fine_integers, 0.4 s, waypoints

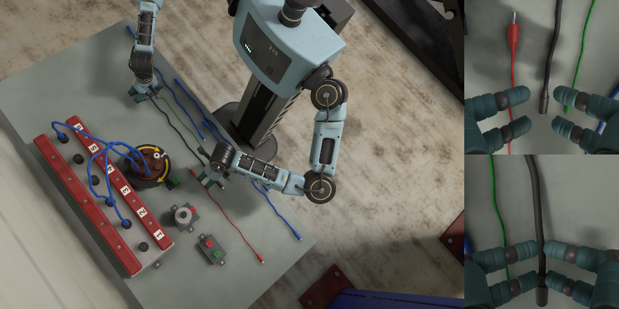R 393 -245 19, 0 0 -100, 100 0 0, 3, tips 19 -9 109, 19 10 109, -19 10 109, -19 -10 108. L 394 169 50, 0 0 -100, -99 -12 0, 20, tips 19 18 109, 19 -18 109, -19 -18 109, -19 18 109. Base. Camera 721 334 1263, -33 -14 -93, -76 63 17
39348,-24523,1884,-22157,-22245,-69,270,1854,-937,10895,1857,953,10923,-1857,1031,10850,-1857,-973,10820,39416,16920,4952,-23484,20832,-14,2035,1859,1825,10918,1857,-1830,10874,-1857,-1818,10863,-1857,1837,10873,0,0,0

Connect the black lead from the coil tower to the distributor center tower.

39379,-24526,1884,-22167,-22212,-89,83,1854,-36,10147,1857,-424,9742,-1857,-320,9725,-1857,293,9836,38743,16485,-1134,-22461,21937,9,2128,1858,1828,10920,1857,-1857,10884,-1857,-1880,10875,-1857,1828,10882,2,-13,2
